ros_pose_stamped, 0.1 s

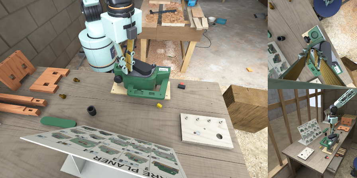R 412 -570 183, 0 0 -100, 64 77 0, 16. Camera 535 -1018 582, -13 62 -77, 99 16 -4
pose: {position: {x: 0.4125, y: -0.5696, z: 0.1832}, orientation: {x: 0.340, y: 0.940, z: 0.000, w: 0.001}}
gripper: {position: 0.0161}

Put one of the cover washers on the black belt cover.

pose: {position: {x: 0.4124, y: -0.5695, z: 0.1832}, orientation: {x: 0.340, y: 0.940, z: 0.000, w: 0.000}}
gripper: {position: 0.0273}
